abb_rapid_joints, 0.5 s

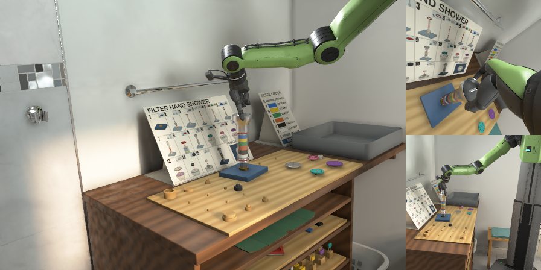R joints 22 40 62 -103 90, 403 -580 227, -15 7 -99, -43 -90 0, 41, tips 12 9 124, 18 86 125, 7 45 63, -11 43 55. Torso joints 929. Base. Camera 877 575 427, -27 -94 -21, -96 29 -6
MoveAbsJ [22.4,40.2,62.3,-102.6,90.3], vmax, fine, tool0;
g_MoveTo 41.3;
Set_thumb [11.6,9.0,124.3];
Set_index [17.6,85.6,125.5];
Set_middle [6.7,45.1,63.0];
Set_ring [-10.8,43.2,55.4];
Set_torso [928.6];
Set_base [0.0,0.0,0.0];

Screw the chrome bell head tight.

MoveAbsJ [23.0,40.2,61.5,-102.7,90.6], vmax, fine, tool0;
g_MoveTo 43.8;
Set_thumb [11.9,6.4,124.4];
Set_index [18.1,87.7,125.5];
Set_middle [6.7,45.2,63.0];
Set_ring [-10.8,43.2,55.3];
